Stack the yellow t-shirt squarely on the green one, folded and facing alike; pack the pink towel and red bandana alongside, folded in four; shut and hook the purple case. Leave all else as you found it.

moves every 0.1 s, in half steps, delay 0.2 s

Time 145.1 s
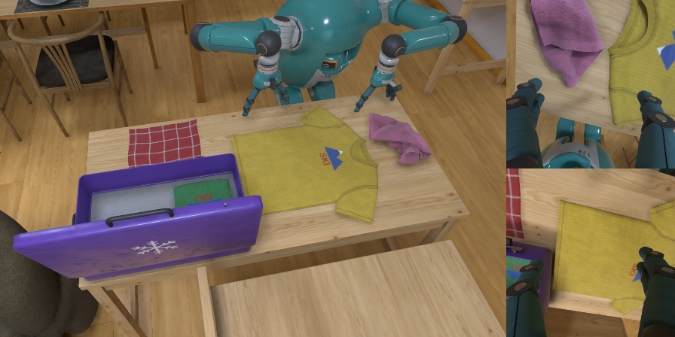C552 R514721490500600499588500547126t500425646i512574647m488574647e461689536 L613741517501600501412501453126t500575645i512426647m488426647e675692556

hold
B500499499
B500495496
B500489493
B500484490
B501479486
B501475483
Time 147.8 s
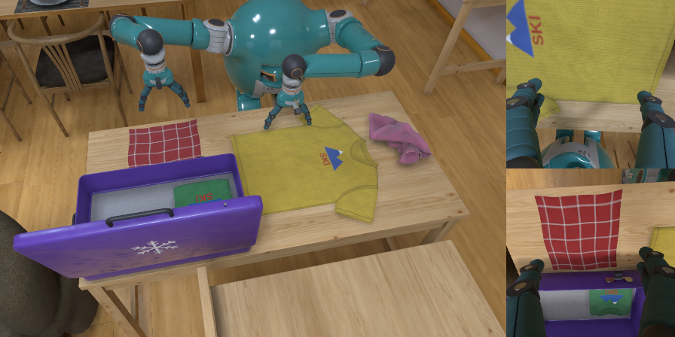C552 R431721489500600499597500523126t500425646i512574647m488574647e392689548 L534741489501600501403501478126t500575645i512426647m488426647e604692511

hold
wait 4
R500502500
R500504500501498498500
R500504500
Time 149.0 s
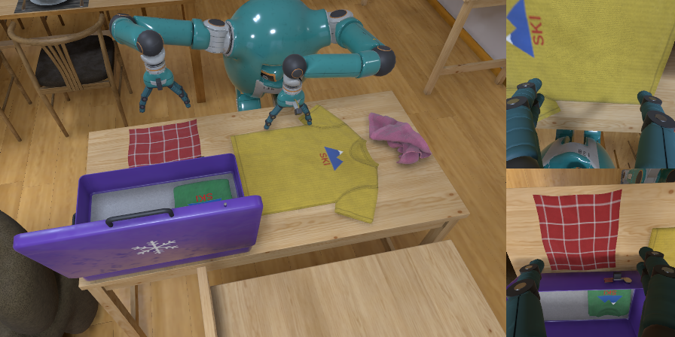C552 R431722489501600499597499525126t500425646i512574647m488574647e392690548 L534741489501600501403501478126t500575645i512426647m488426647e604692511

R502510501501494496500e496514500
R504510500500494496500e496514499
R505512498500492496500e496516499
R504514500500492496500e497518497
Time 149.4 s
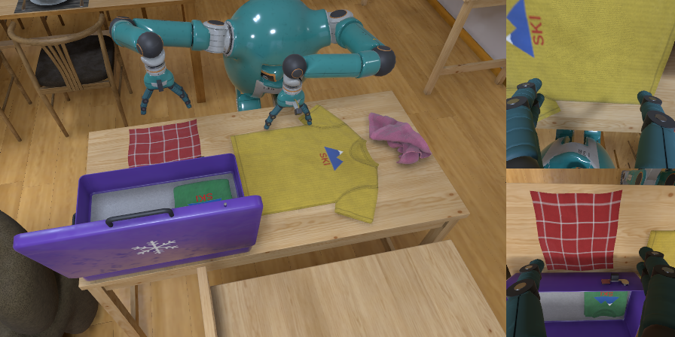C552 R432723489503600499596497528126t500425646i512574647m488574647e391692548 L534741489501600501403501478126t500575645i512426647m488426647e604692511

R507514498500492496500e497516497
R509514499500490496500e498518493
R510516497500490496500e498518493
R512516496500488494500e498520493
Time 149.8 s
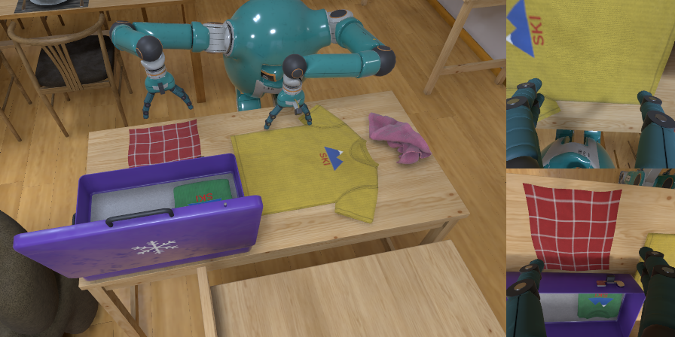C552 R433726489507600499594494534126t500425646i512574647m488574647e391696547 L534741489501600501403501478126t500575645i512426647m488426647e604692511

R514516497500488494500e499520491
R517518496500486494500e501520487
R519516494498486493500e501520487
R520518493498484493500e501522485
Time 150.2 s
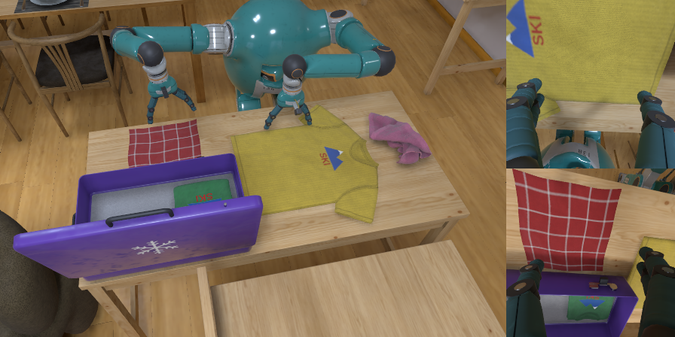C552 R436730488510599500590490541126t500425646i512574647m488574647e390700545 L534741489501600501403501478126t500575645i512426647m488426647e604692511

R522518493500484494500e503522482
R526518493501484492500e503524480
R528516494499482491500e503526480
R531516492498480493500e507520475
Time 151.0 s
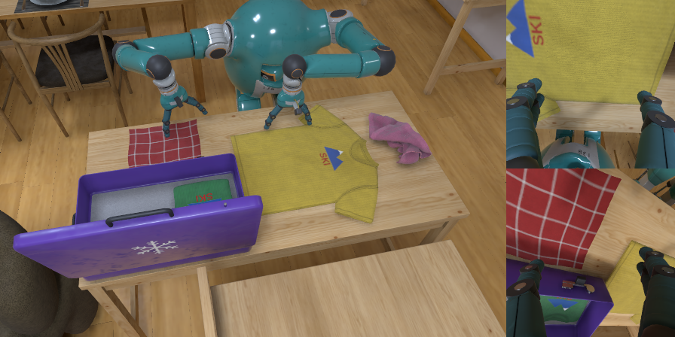C552 R447737485520598503576483563126t500425646i512574647m488574647e392709537 L534741489501600501403501478126t500575645i512426647m488426647e604692511

R541508494498478495500e512516468
R541504492498476495500e515508465
R543506495497476497500e515506465
R543504495497476497500e517504466 Le500500500
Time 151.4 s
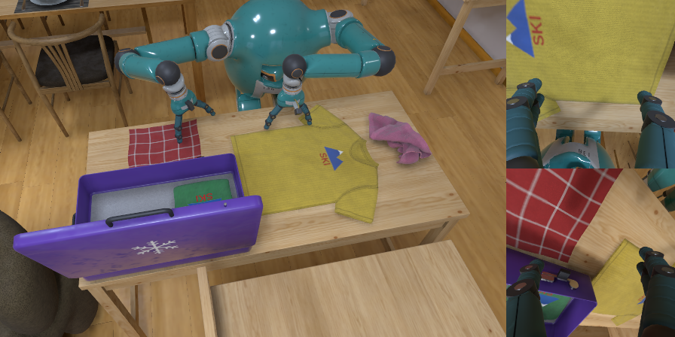C552 R455739484523597505564481575126t500425646i512574647m488574647e395712531 L534741489501600500403501478126t500575645i512426647m488426647e604692511

R543500495497474497500e520500465
R543500495497474497500
R542500497496476499500
R541498499496476500500e521490467
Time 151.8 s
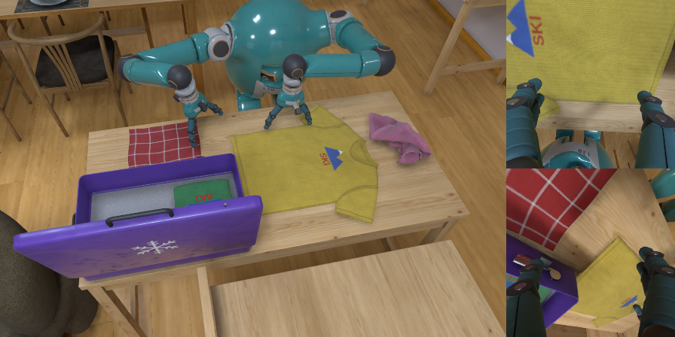C552 R464740483524597508548481586126t500425646i512574647m488574647e398712523 L534741489501600500403501478126t500575645i512426647m488426647e604692511

R540494500496476500500e520482471
R538494502496476500500e519486473
R536494501495478502500e521484472
R534494500495478502500e521480474
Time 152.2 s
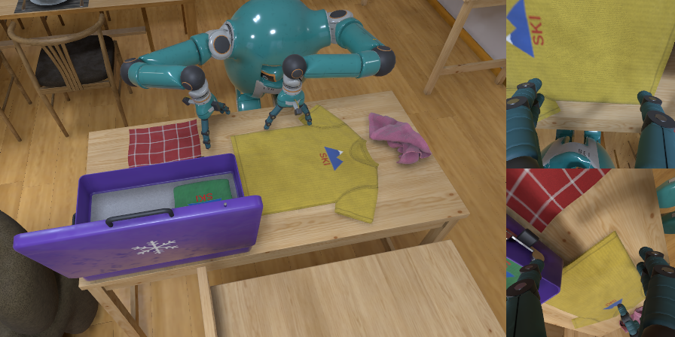C552 R473739482522597509532484593126t500425646i512574647m488574647e403711516 L534741489501600501403501478126t500575645i512426647m488426647e604692511

R532492501495478502500e520478476
R526492504494478504500e519478479 Le502502501
R525490503494480504500e520474482 Le500502500
R525490503496482505500e519472484
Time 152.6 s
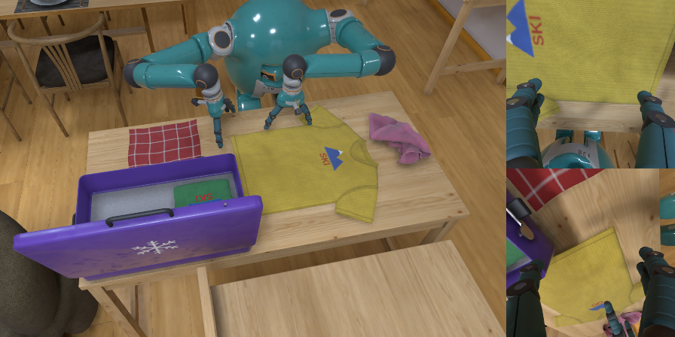C552 R480738483518598509516488598126t500425646i512574647m488574647e408707510 L534741489501600501403501478126t500575645i512426647m488426647e604692511

R522490504496484505500e519476484
R518490505494484504500e518476487
R516490504494484504500e516470491
R514492503495486507500e514470492
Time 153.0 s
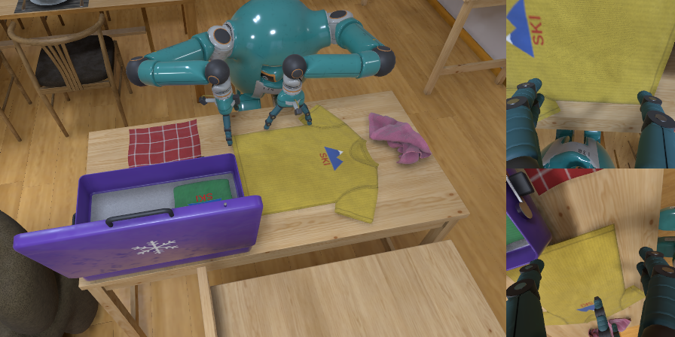C552 R485736484513599508502492600126t500425646i512574647m488574647e412702506 L534741489501600501403501478126t500575645i512426647m488426647e604692511

R512492502495488507500e514474492
R510492502496488505500e513476494
R507492503496488505500e512476496
R506492502496490505500e510480497
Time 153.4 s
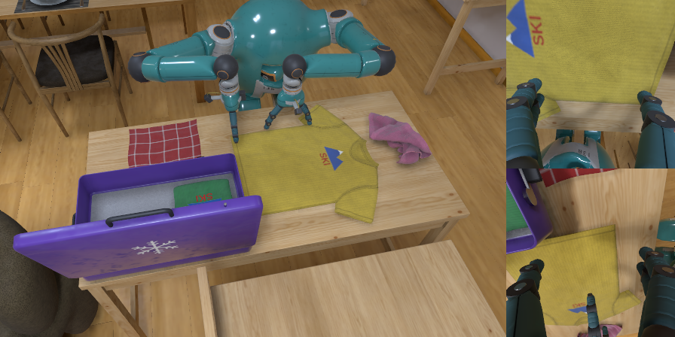C552 R488734484508600505492495600126t500425646i512574647m488574647e415696504 L534741489501600501403501478126t500575645i512426647m488426647e604692511

R506492502496492505500e510482497
R506494502496492505500e510482497
R504494501497492503500
R504494501497494503500e507488498
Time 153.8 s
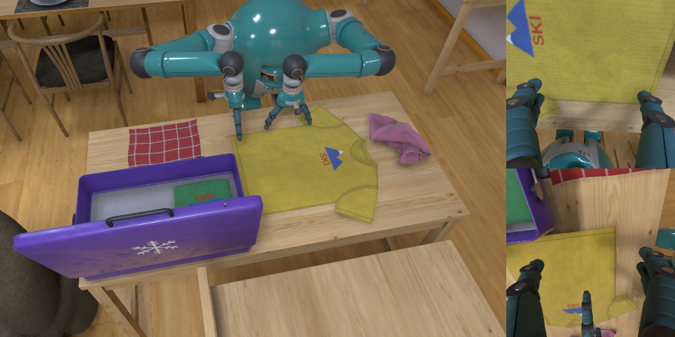C552 R489733485504600503484498599126t500425646i512574647m488574647e417691503 L534741489501600501403501478126t500575645i512426647m488426647e604692511

R502494501499496504500
R502496501499496502500e504488501
R500498500499498502500e500486504
R499498502
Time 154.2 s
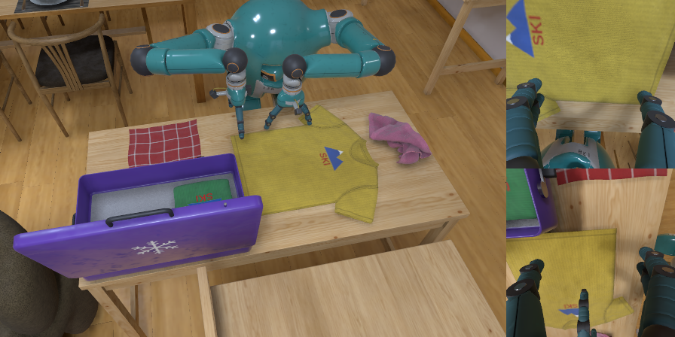C552 R490731485501600501480499598126t500425646i512574647m488574647e419688503 L534741489501600501403501478126t500575645i512426647m488426647e604692511

R499498502499498502500
hold
hold
R503504499t500501500i500499500m500499500 L514500503500492500500t500498500i500502500m500502500
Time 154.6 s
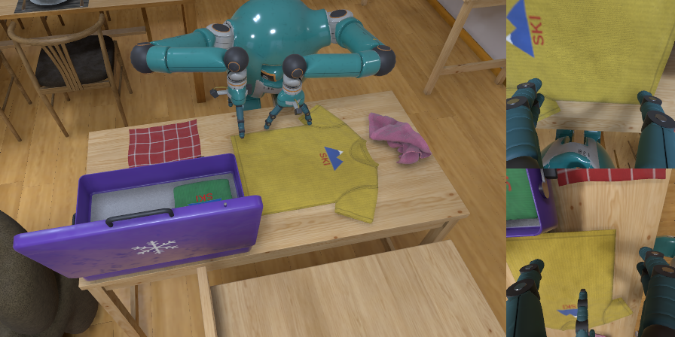C552 R490731485500600500478500598126t500425646i512574647m488574647e419687503 L534741489501600501403501478126t500575645i512426647m488426647e604692511

R503508499t500510500i500490500m500490500 L529500509500484500500t500490500i500510500m500510500
R503510499t500512500i500488500m500488500 L544500513500476500500t500488500i500512500m500512500
R501512498t500511499i500489499m500489499 L554502514500470500500t500489500i500511500m500511500
R500516500t500508499i500490499m500490499 L558502516500466500500t500492500i500511500m500511500
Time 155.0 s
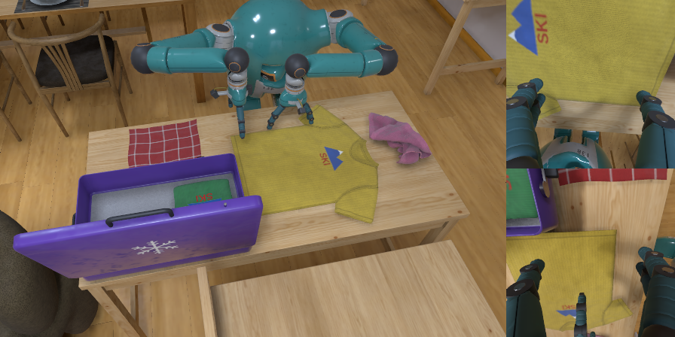C552 R490732485500600500478500597125t500428646i512571647m488571647e420687503 L537741490501600501404501472125t500572646i512430647m488430647e607692512

R502516501t500506500i500489500m500489500 L558502516500464500500t500494500i500511500m500511500
R503516499t500506500i500488500m500488500 L556502515500464500500t500495500i500511500m500511500
R503516499t500506500i500488500m500488500 L554504514500466500500t500494500i500511500m500511500
R501516498t500507500i500495500m500495500 L552504515500466500500t500493500i500509500m500509500
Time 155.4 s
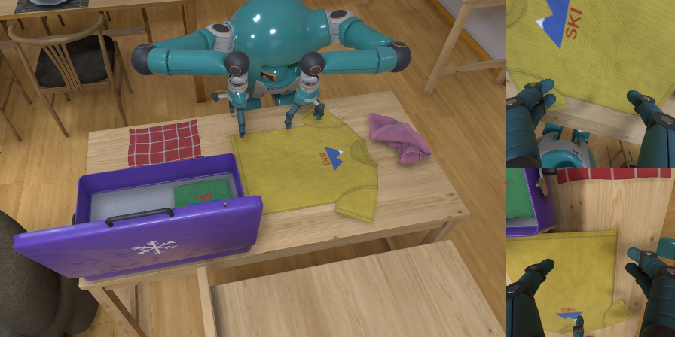C552 R491735485500600500478500597098t500441645i512556646m488556646e419688503 L549741494501600500414501450098t500559646i512445647m488445647e618692517

R501516498t500508500i500495500m500495500 L550504515502466501500t500492500i500504500m500504500
R503516499499502497500t500509500 L549504512502466501500t500492500i500503500m500503500
R503516499t500500501i500497500m500497500 L547506511500466500500t500501500i500502500m500502500
R500516500500500500500t500511500i500488499m500488499 L544506513500466500500t500490500i500512499m500512499
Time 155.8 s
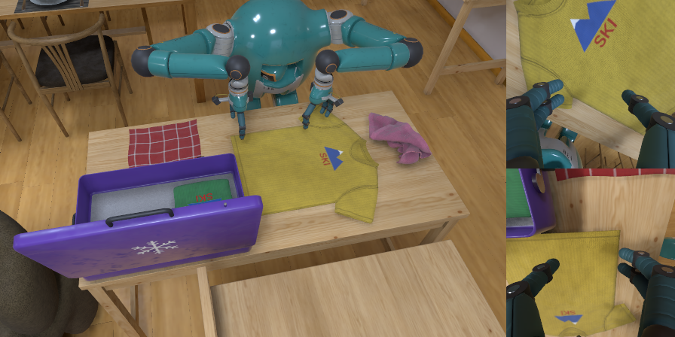C552 R491738485500600500478500597080t500449646i512546647m488546647e419689502 L560742497500600500429500429079t500552646i512455647m488455647e629692523

R500516500t500503500i500499500m500499500 L543506512500464500500t500497500i500501500m500501500
R503516499 L539506511500464500500t500496499e531492531
R503518499 L537506510500466500500
R501520498 L541508511500466500500
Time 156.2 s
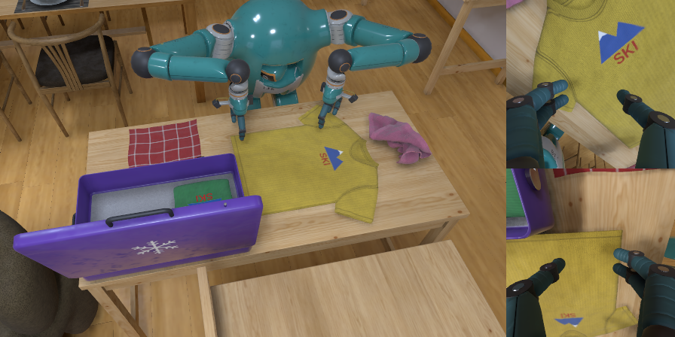C552 R491741484500600500478500598064t500457646i512538646m488538646e419690502 L570743500500600500450500413065t500544646i512462647m488462647e638692530

R501524498 L544514513500466500500
R503528499 L551518513500466500500
R503532499 L553524514500466500500
R501534498 L551530513502464501500
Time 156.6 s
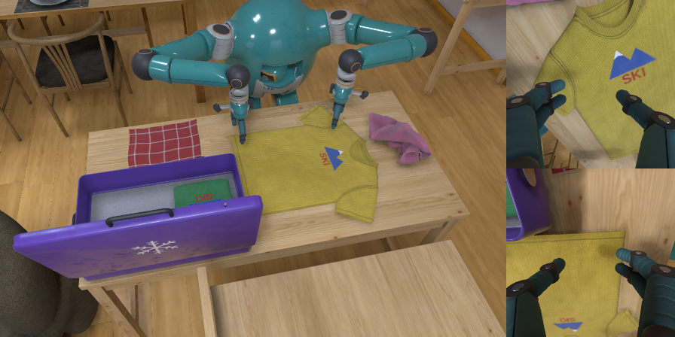C552 R492746484500600500478500598069t500456646i512543647m488543647e419692502 L579745502500600500474500403070t500544645i512457647m488457647e644692537

R501536498 L546534513502464501500
R501534498e501504498 L541540511501466498500
R503534499 L535542509500468500500
R500528500 L525534507500472500500
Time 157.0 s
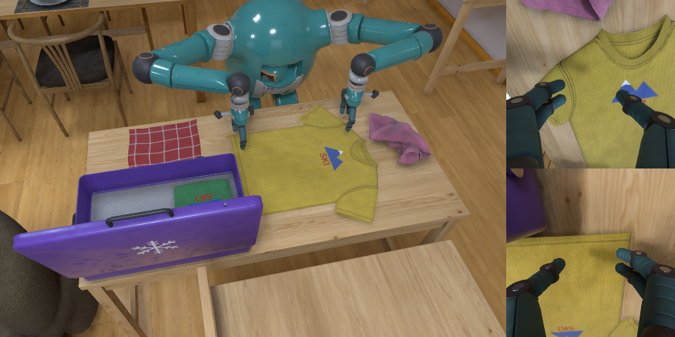C552 R492753484500600500478500598070t500456646i512543647m488543647e419695501 L589751505499600500501500400070t500544645i512457647m488457647e652694546

R500522500 L514526503500480500500
L506514502500490500500
hold
R500500500 L500500500
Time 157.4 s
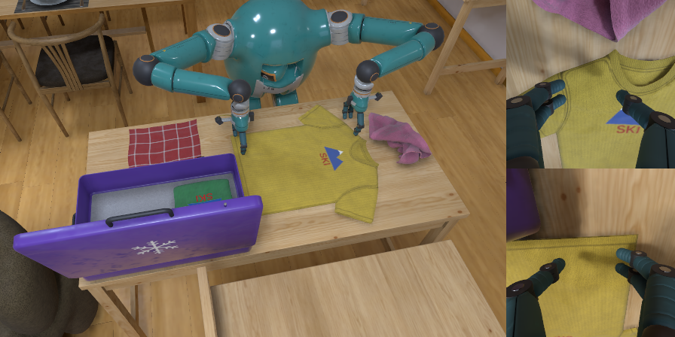C552 R492759484500600500478500598070t500456646i512543647m488543647e420696500 L595759507500600500521500402070t500544645i512457647m488457647e655696551

hold
R500502500
R500506500 L500506500
R498512499 L500512500
R497520501 L500520500
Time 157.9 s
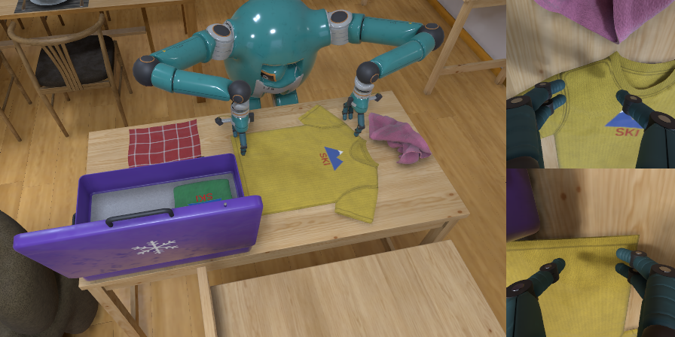C552 R492760484500600500478500598070t500456646i512543647m488543647e420696500 L595760507500600500522500402070t500544645i512457647m488457647e655696551

R497526501 L500526500
R497528501 L500528500
R496528500499500502500 L498526499
R497522501 L498522499e496502494
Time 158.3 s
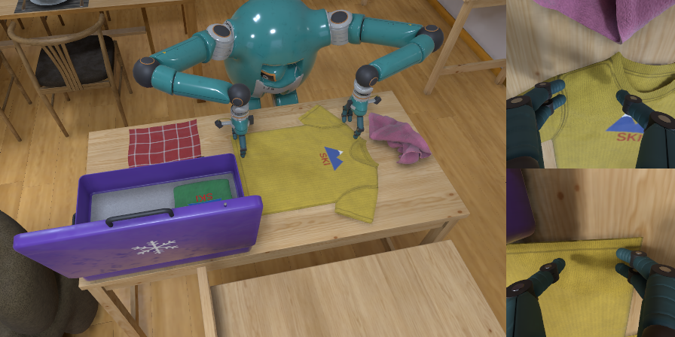C552 R492764484501600500478500598070t500456646i512543647m488543647e419698500 L595763507500600500522500402070t500544645i512457647m488457647e655698551

R497516501 L500516500
hold
R500502500
hold
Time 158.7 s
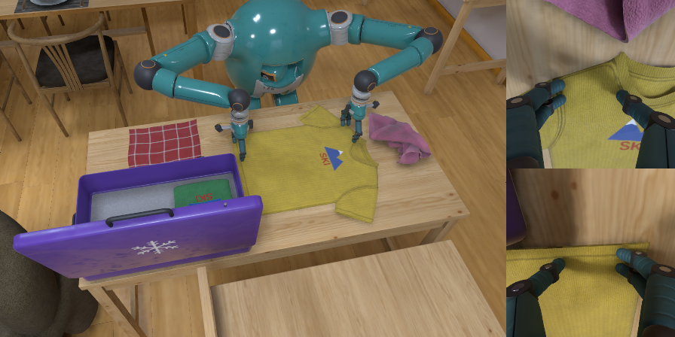C552 R491768484500600500478500598070t500456646i512543647m488543647e419700500 L595768507500600500522500402070t500544645i512457647m488457647e655699550

hold
L500502500
R500502500 L500504500
R500506500 L500504500
R500508500 L500506500
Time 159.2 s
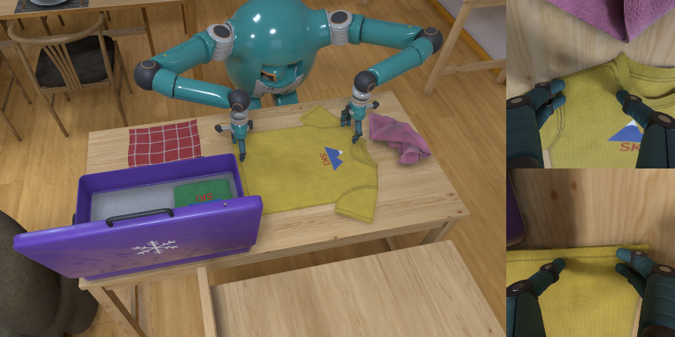C552 R491769484500600500478500598070t500456646i512543647m488543647e419700500 L595769507500600500522500402070t500544645i512457647m488457647e655699550

R500508500 L500506500
L500506500
L500506500
R500506500 L500506500
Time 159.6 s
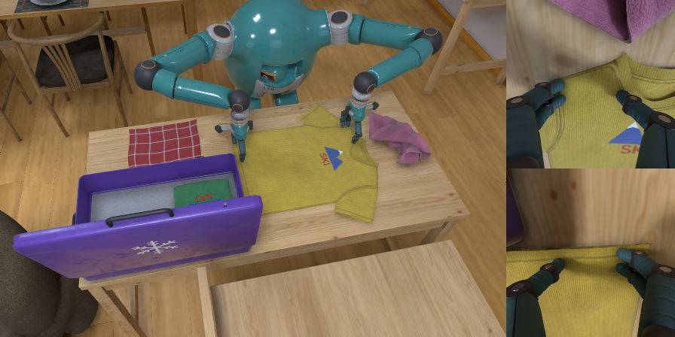C552 R491769484500600500478500598070t500456646i512543646m488543646e419700500 L595770507500600500522500402070t500544645i512457647m488457647e655700550

hold
Lm500499500
hold
Rm500500501 L500506500
Rt500500499
Ri500500501
hold
Li500499499
Lm500498500
Rt500505501i500496500m500496500 Lt500496500i500504500m500504500
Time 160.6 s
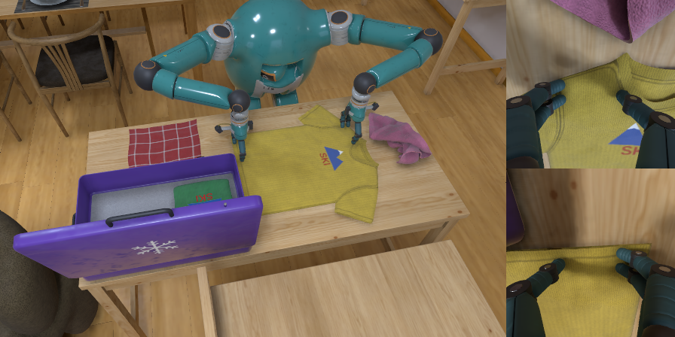C552 R491769484500600500478500598070t500456645i512543647m488543647e419700499 L595770507500600501522501402070t500544645i512457646m488457646e655700550

R500506500500500500500t500506501i500495500m500495500 L501504498501500498500t500495500i500505500m500505500
R500506500502500501500 L501504498503500499500i500505501
Rt500505500i500495500m500495500 L501506498t500495500i500505500m500505500
Rt500505500i500495500m500495500 L500506500502500501500t500495500i500505500m500505500
Rt500505500i500495500m500495500 Li500505500
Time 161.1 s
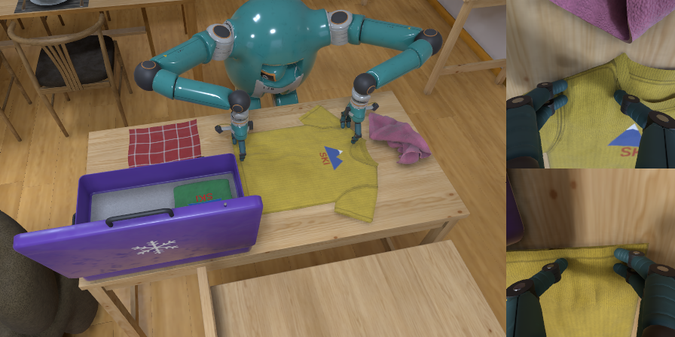C552 R491769484500600501478499598063t500459646i512539647m488539647e420700499 L595770507500600502522502402063t500541645i512461646m488460646e655701549

Rt500505500i500495500m500495500 Lt500495500i500505500m500505500
Rt500505500i500495500m500495500 Lt500495500i500505500m500505500
Rt500505500i500495500m500495500 Li500505500
Rt500505500i500495500m500495500 Lt500495500i500505500m500504500
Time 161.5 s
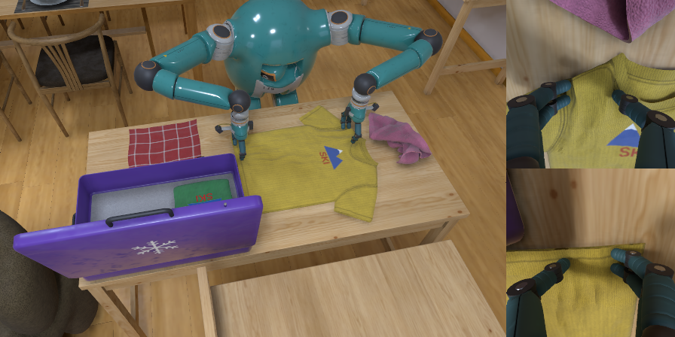C552 R492769484500600501478499598055t500463646i512535647m488535647e420700499 L595770507500600502522502402055t500538645i512466646m488465646e655701549

Rt500505500i500495500m500495500 Li500505500m500504500
Rt500505500i500495500m500495500 Lt500495500i500505500
Rt500505500i500495500m500495500 Lt500495500i500505500m500504500
Rt500505500i500495500m500495500 Li500505500
